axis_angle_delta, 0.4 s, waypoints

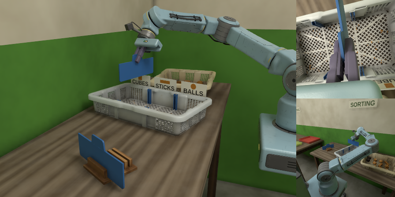R 651 74 217, 17 62 -76, 96 -27 0, 3. Base. Camera 245 989 374, 35 -89 -30, -93 -36 0

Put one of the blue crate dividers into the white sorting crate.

position: 1.7 -1.1 -6.8; rotation: -0.45 -0.89 0.05 1.2; gripper: 0.0
base: 0.0 0.0 0.0
